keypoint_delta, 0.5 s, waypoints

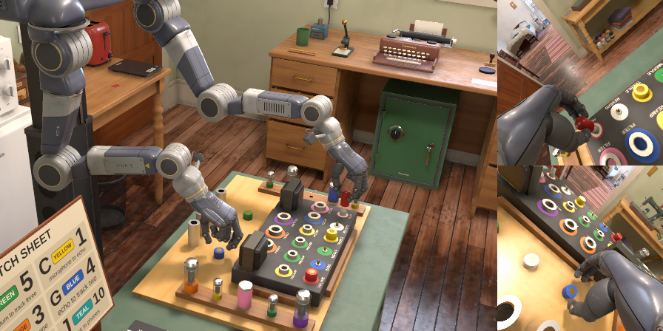R -21 857 1242, 0 100 0, 97 0 -24, 39, tips 15 20 124, 24 73 126, 6 74 125, -10 40 66, -21 39 60. L 302 796 1392, 0 100 -4, -88 2 48, 16, tips 15 -29 124, 24 -59 126, 6 -61 125, -10 -43 56, -22 -41 51. Base. Camera 1754, 3 46 89, 100 -6 0

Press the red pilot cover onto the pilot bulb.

R499499500506501497497500500t500500500i500500500m501500500r500500499l499500499 L500530500513500493487500507t501486496i498508498m500505498r500501501l501501501 B500500500
